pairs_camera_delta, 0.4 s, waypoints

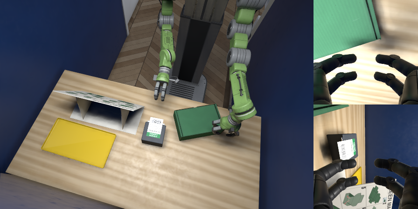R 11 -22 1027, -19 97 -13, -5 -14 -99, 30, tips 19 -23 131, 18 23 131, -18 23 131, -18 -23 130. L 343 143 1006, -6 49 87, 98 18 -3, 32, tips 19 24 131, 18 -24 131, -18 -24 130, -18 24 131. Base. Camera 1101, 2 -43 -90

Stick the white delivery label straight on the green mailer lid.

R: position x=+1 y=+37 z=+72 rotation rx=+0.0 ry=+0.1 rz=-0.1 grip=+1 thumb thumb_x=+0 thumb_y=+0 thumb_z=+0 index index_x=+0 index_y=+0 index_z=+0 middle middle_x=+0 middle_y=+0 middle_z=+0 ring ring_x=+0 ring_y=+0 ring_z=+0 | L: position x=-1 y=+0 z=+0 rotation rx=+0.0 ry=+0.1 rz=+0.0 grip=-1 thumb thumb_x=+0 thumb_y=+0 thumb_z=+0 index index_x=+0 index_y=+0 index_z=+1 middle middle_x=+0 middle_y=-1 middle_z=+0 ring ring_x=+0 ring_y=+1 ring_z=+0 | base forward=+0 left=+0 turn_left=+0.0
